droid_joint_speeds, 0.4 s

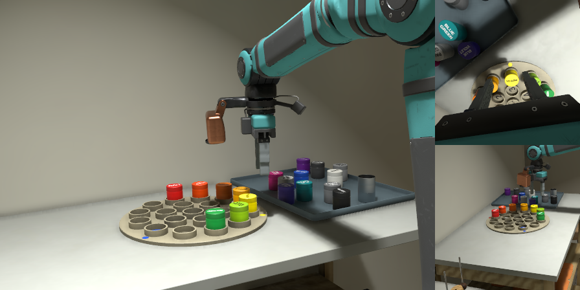R joints 6 4 100 0 77 -75, 687 -63 119, 0 1 -100, -93 36 1, 60. Camera -281 459 362, 91 -39 -17, -40 -92 -5

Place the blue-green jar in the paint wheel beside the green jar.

[0.29, 0.20, -0.22, 0.00, 0.01, -0.29, 0.45]
